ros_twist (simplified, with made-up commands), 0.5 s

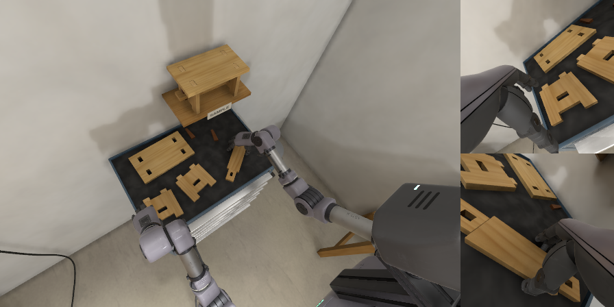R 671 -176 16, 0 0 -100, 79 61 0, 72, tips 15 7 124, 26 102 126, 5 86 125, -14 86 122, -36 83 110. L 556 316 137, 0 0 -100, -100 0 0, 96, tips 15 12 123, 26 -105 124, 5 -106 125, -16 -106 122, -40 -102 103. Base. Camera 330 259 1001, 32 -35 -88, -57 -81 11

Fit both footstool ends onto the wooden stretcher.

right_twist: {linear: {x: 0.000, y: 0.001, z: -0.001}, angular: {x: 0.00, y: 0.00, z: 0.00}}
right_gripper: {position: 0.037}
right_thumb: {thumb_x: 0.005, thumb_y: 0.061, thumb_z: -0.010}
right_index: {index_x: -0.003, index_y: -0.032, index_z: 0.006}
right_middle: {middle_x: 0.000, middle_y: -0.017, middle_z: -0.002}
right_ring: {ring_x: 0.001, ring_y: 0.009, ring_z: 0.000}
right_little: {little_x: -0.003, little_y: 0.014, little_z: 0.000}
left_twist: {linear: {x: 0.000, y: 0.000, z: 0.000}, angular: {x: 0.00, y: 0.00, z: 0.00}}
left_gripper: {position: 0.096}
left_thumb: {thumb_x: 0.000, thumb_y: 0.000, thumb_z: 0.000}
left_index: {index_x: 0.000, index_y: 0.000, index_z: 0.000}
left_middle: {middle_x: 0.000, middle_y: 0.000, middle_z: 0.000}
left_ring: {ring_x: 0.000, ring_y: 0.000, ring_z: 0.000}
left_little: {little_x: 0.000, little_y: 0.000, little_z: 0.000}
cmd_vel: {linear: {x: 0.000, y: 0.000}, angular: {z: 0.000}}
